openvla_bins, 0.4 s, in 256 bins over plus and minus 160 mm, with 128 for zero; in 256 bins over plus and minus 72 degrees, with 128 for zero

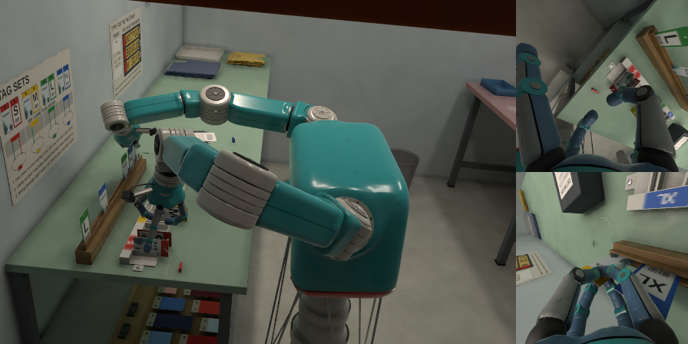R -404 -99 1552, 1 28 96, -76 63 -18, 0, tips 0 -6 123, 7 0 123, 0 7 123, -7 0 123. L -220 109 1058, -27 75 60, -96 -28 -8, 22, tips 0 18 111, 96 0 109, 0 -18 111, -92 0 112. Base. Camera 788, 8 -88 -46

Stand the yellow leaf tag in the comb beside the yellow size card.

140 114 103 132 113 101 0 128 128 128 128 128 128 128 128 128 128 128 128 128 128 128 128 128 128 44 128 128 128 128 128 128 128 128 128 128 128 128 128 128 128
